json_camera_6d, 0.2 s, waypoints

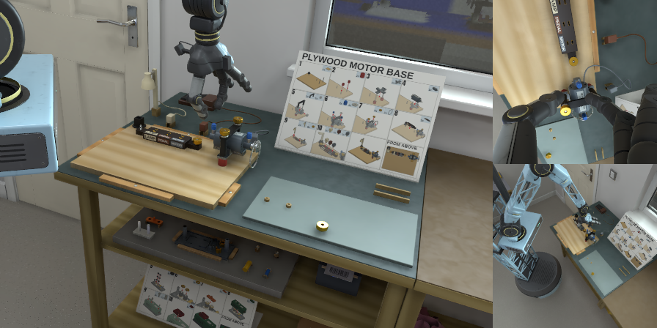R -92 -151 1225, 0 81 58, 58 -47 66, 37, tips 0 -31 176, 30 121 160, 0 29 178, -30 124 157. Base. Camera 615, 8 -87 -48
{"arm": {"position": [-0.092, -0.151, 1.225], "rotation": [-0.812, -0.337, 0.476, 0.583, -0.473, 0.661], "gripper": 0.037, "thumb": [0.000, -0.031, 0.176], "index": [0.030, 0.121, 0.160], "middle": [0.000, 0.029, 0.178], "ring": [-0.030, 0.124, 0.157]}, "base": [0.000, 0.000, 0.000]}

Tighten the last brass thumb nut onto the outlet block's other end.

{"arm": {"position": [-0.057, -0.121, 1.197], "rotation": [-0.808, -0.339, 0.481, 0.589, -0.453, 0.670], "gripper": 0.037, "thumb": [0.000, -0.031, 0.176], "index": [0.030, 0.126, 0.156], "middle": [0.000, 0.029, 0.177], "ring": [-0.030, 0.124, 0.157]}, "base": [0.000, 0.000, 0.000]}
